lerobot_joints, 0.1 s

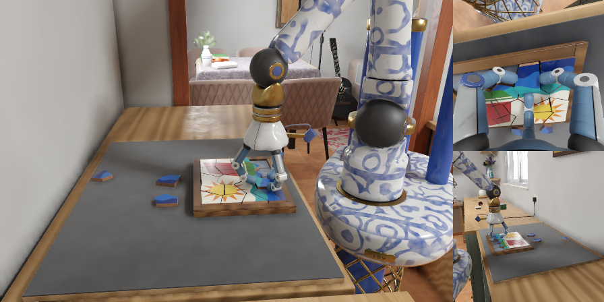R joints 11 -4 -39 137 -4 46 -35, 233 -215 35, -1 0 -100, 98 -21 -1, 38, tips 0 -28 133, 23 14 133, -21 13 132. Torso joints 469. Base. Camera 941 0 407, -85 -37 -37, -39 92 0
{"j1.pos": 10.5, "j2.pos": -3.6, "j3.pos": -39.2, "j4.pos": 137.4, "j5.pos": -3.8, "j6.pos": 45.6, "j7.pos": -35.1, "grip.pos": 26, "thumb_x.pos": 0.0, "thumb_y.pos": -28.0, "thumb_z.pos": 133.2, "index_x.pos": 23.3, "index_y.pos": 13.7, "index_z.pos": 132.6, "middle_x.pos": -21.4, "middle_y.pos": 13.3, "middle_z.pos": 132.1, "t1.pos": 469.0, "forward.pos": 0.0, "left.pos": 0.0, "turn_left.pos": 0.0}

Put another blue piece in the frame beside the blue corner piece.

{"j1.pos": 10.5, "j2.pos": -3.5, "j3.pos": -39.2, "j4.pos": 137.5, "j5.pos": -3.7, "j6.pos": 45.3, "j7.pos": -35.2, "grip.pos": 16, "thumb_x.pos": 0.0, "thumb_y.pos": -23.5, "thumb_z.pos": 131.2, "index_x.pos": 19.8, "index_y.pos": 9.3, "index_z.pos": 130.1, "middle_x.pos": -19.4, "middle_y.pos": 11.3, "middle_z.pos": 131.1, "t1.pos": 469.0, "forward.pos": 0.0, "left.pos": 0.0, "turn_left.pos": 0.0}
